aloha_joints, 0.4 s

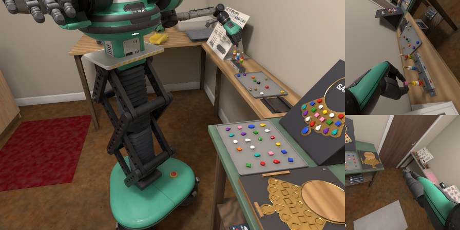R joints 66 111 -33 127 103 -76 25, 342 -377 1263, 0 0 -100, 100 0 0, 30, tips 55 104 74, 27 143 97, 5 153 102, -18 145 97, -40 123 85. L joints -47 28 77 81 93 -71 -105, 62 722 924, 16 41 -90, -93 38 1, 4, tips 16 -33 125, 16 -60 126, 6 -44 69, -10 -41 62, -22 -40 56. Torso joints 352. Base. Camera 799 -507 1334, -62 57 -55, 70 72 -4
[-0.829, 0.482, 1.352, 1.419, 1.620, -1.247, -1.826, 0.04, 0.016, -0.033, 0.125, 0.016, -0.060, 0.126, 0.006, -0.044, 0.069, -0.010, -0.041, 0.062, -0.022, -0.040, 0.056, 1.153, 1.932, -0.580, 2.212, 1.790, -1.321, 0.431, 0.31, 0.055, 0.104, 0.074, 0.027, 0.143, 0.097, 0.005, 0.153, 0.102, -0.018, 0.145, 0.097, -0.040, 0.123, 0.085, 0.352, 0.000, 0.000, 0.000]

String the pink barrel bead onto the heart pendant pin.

[-0.813, 0.484, 1.335, 1.392, 1.615, -1.239, -1.849, 0.00, 0.016, -0.039, 0.124, 0.016, -0.055, 0.125, 0.006, -0.044, 0.070, -0.010, -0.040, 0.062, -0.021, -0.040, 0.056, 1.152, 1.931, -0.579, 2.212, 1.790, -1.321, 0.432, 0.31, 0.055, 0.104, 0.074, 0.027, 0.143, 0.097, 0.005, 0.153, 0.101, -0.018, 0.144, 0.098, -0.040, 0.123, 0.085, 0.352, 0.000, 0.000, -0.001]
